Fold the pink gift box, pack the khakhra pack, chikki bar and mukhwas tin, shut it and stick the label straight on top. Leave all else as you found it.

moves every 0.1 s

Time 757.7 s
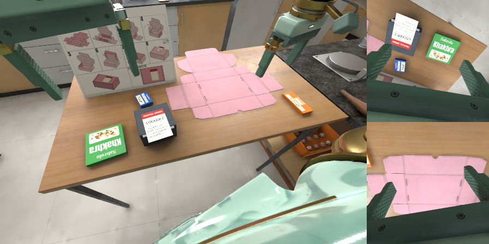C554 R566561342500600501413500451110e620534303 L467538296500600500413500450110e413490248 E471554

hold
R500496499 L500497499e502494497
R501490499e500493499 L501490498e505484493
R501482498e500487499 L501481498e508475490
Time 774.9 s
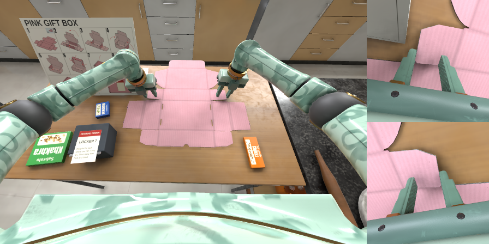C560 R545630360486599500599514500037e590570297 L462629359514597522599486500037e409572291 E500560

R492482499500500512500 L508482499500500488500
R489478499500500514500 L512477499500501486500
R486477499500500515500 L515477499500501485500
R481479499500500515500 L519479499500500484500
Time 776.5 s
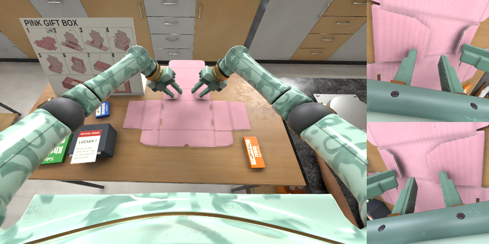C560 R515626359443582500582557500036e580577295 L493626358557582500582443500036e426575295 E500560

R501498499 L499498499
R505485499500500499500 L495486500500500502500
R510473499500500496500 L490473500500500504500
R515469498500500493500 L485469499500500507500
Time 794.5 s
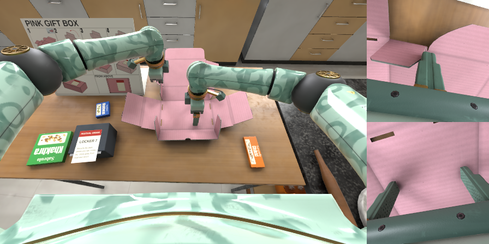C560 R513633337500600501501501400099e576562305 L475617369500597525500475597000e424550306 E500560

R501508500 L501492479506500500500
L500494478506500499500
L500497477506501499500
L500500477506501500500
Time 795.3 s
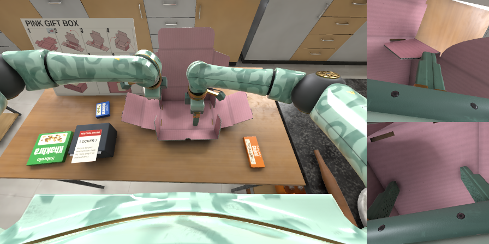C560 R513633337500600501501501400099e576562305 L475613352500589547500453589000e409548301 E500560

L500511486503500500500
L499511488
L499510493
L499507498499500500500
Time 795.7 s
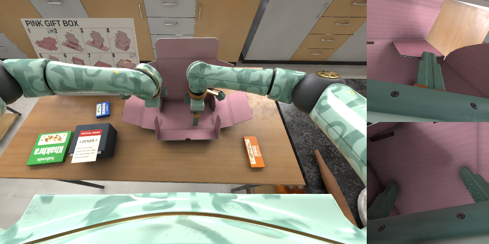C560 R513633337500600501501501400099e576562305 L475615346500586551500449586000e407550300 E500560

hold
hold
hold
L499505497499498500500
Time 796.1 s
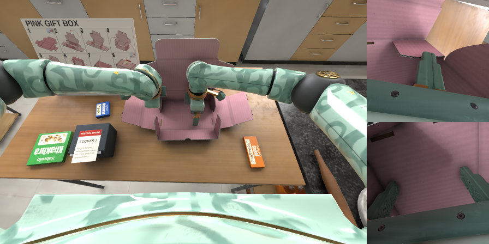C560 R513633337500600501501501400099e576562305 L475615346500586551499449586000e407550300 E500560

L499505495499496500500
L500505495
hold
hold
L500505497
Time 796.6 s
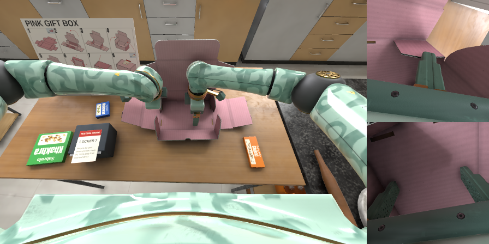C560 R513633337500600501501501400099e576562305 L475615345498586551497448586000e408551300 E500560

R501506500499501500479 L500505497
R503497499499500500500
R505485497499499500500
R507466495500498500500
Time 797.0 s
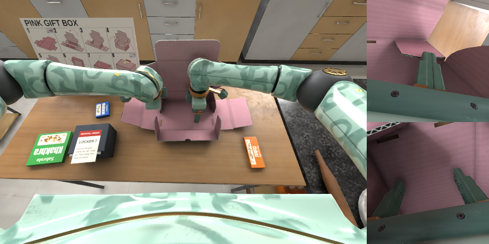C560 R514628336500600500502500400078e578560305 L475615344499586551497449586000e408550299 E500560

R510455492500498500500
R516454488501498500500
R521459483503499500500
R527471475504500500500
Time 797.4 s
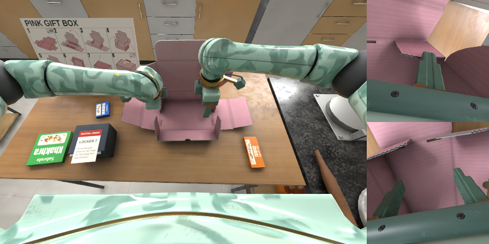C560 R522609330499600505504505400078e589549305 L475615344499586551497449586000e408551300 E500560

R530483469503500499500
R528496469502500499500
R523507473502500500500
R514514483
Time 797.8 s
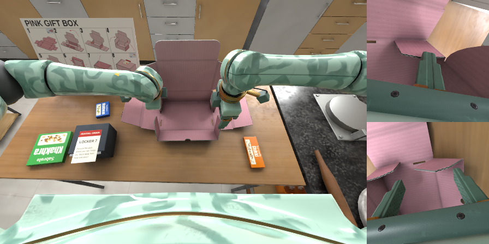C560 R532608319499600509504509401078e603546298 L475615344499586551497449586000e408551300 E500560

R505517494
R501515500
R500511501
R500504504501500500500
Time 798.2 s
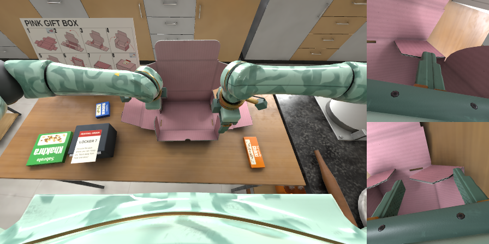C560 R534615318500600509504509400078e604550297 L475615344499586551497449586000e408550300 E500560

R499499506
R499496510
R500496513501500500500
R500497516
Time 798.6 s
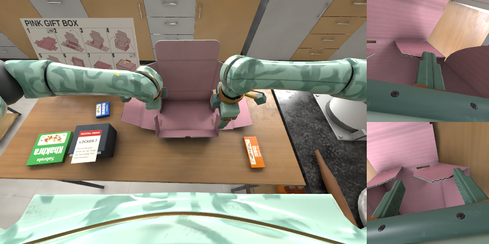C560 R534613322499600510504510401078e604549297 L475615344499586551497449586000e408551300 E500560

R499499518500500500500
R499501519498500500500
R499504518498500500500
R499505517498500500500
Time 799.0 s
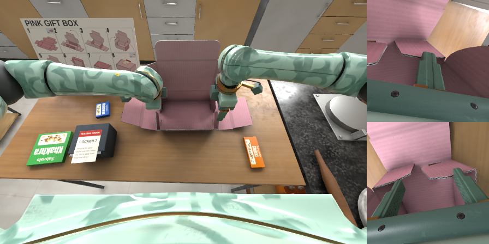C560 R533613330499600506505506400078e601549299 L475615344499586551497449586000e408551300 E500560

R500506516497500500500
R500507514497500500500
R500507512498500500500
R500508509499500499500
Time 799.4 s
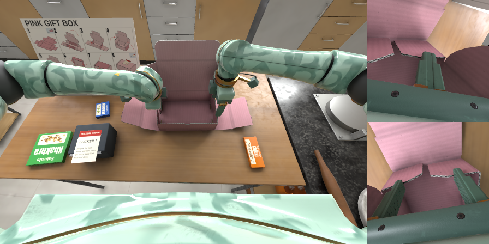C560 R533615336500600501504501400078e597550301 L475615344499586551497449586000e408551300 E500560

R500509507499500499490
R500508504
R500509501
hold
